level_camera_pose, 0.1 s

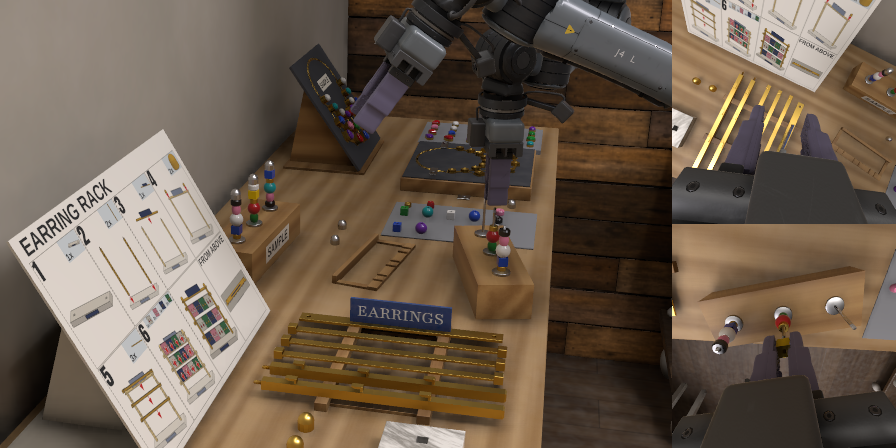R 243 505 1422, 0 100 0, -4 0 100, 13. L 41 328 1214, -57 82 -3, -5 -1 100, 40. Base. Camera 655, 0 36 93, 100 -1 0
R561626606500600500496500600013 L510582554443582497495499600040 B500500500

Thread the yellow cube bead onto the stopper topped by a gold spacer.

R561629605500600500496500600009
